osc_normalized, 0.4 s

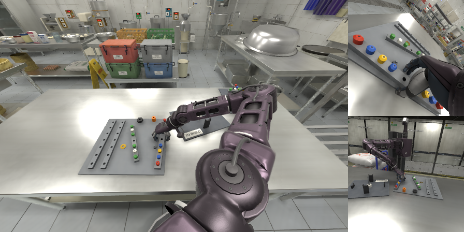R 368 -308 25, 3 2 -100, 83 56 4, 44, tips 13 11 105, 20 67 105, 5 68 105, -9 34 56, -18 33 50. Base. Head -52 44. Camera 100 -68 537, 44 -56 -70, -79 -61 0

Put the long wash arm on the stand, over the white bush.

[0.000, 0.002, -0.003, 0.000, 0.000, 0.000, 0.16, 0.000, 0.034, 0.000, 0.000, -0.030, 0.000, 0.000, -0.033, 0.000, 0.000, 0.000, 0.000, 0.000, 0.000, 0.000, 0.000, 0.000, 0.000, 0.000, 0.000]
